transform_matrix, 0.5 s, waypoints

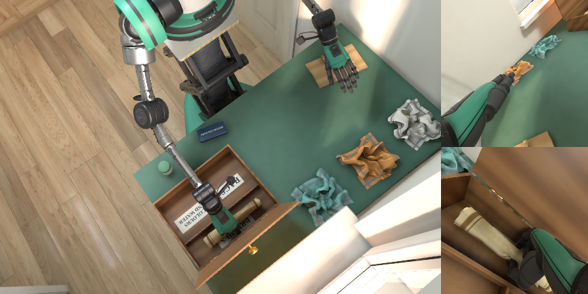R 640 -352 816, 4 -5 -100, 100 5 4, 2, tips 18 35 107, 18 59 107, 6 45 62, -10 43 56, -22 41 51. L 440 291 933, 14 -2 -99, -98 17 -14, 30, tips 56 -104 74, 27 -143 97, 4 -154 102, -18 -145 97, -40 -123 85. Base. Camera 867 -359 2203, -34 11 -93, 58 80 -12
right matrix: -0.043 0.998 0.040 0.640 0.998 0.045 -0.046 -0.352 -0.048 0.038 -0.998 0.816; gripper: 0.002; thumb: 0.018 0.035 0.107; index: 0.018 0.059 0.107; middle: 0.006 0.045 0.062; ring: -0.010 0.043 0.056; little: -0.022 0.041 0.051
left matrix: -0.172 -0.975 0.139 0.440 -0.985 0.172 -0.018 0.291 -0.007 -0.140 -0.990 0.933; gripper: 0.030; thumb: 0.056 -0.104 0.074; index: 0.027 -0.143 0.097; middle: 0.004 -0.154 0.102; ring: -0.018 -0.145 0.097; little: -0.040 -0.123 0.085
base: 0.000 0.000 0.000

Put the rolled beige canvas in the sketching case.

right matrix: -0.039 0.999 -0.022 0.638 0.999 0.039 -0.037 -0.351 -0.036 -0.024 -0.999 0.813; gripper: 0.000; thumb: 0.019 0.042 0.103; index: 0.020 0.054 0.105; little: -0.021 0.041 0.051
left matrix: -0.177 -0.973 0.151 0.440 -0.984 0.176 -0.019 0.291 -0.008 -0.152 -0.988 0.934; little: -0.040 -0.122 0.086
base: 0.001 0.000 0.000
